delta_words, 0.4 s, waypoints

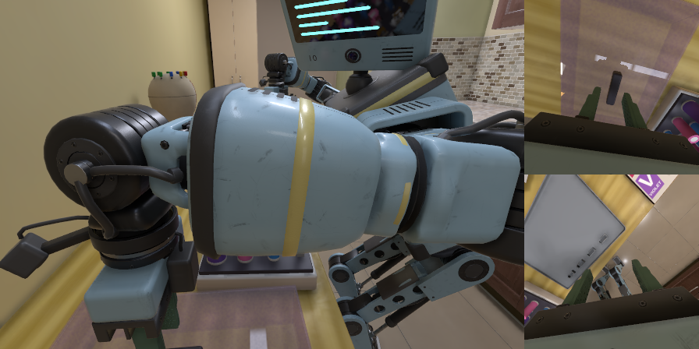R 56 195 1121, 0 100 0, 60 0 80, 70. L -112 268 197, 0 100 0, -7 0 100, 39. Base. Camera 414, -1 38 93, 100 2 0

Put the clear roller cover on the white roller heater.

R right 0 L right 2 down 16 away 4 B500500500
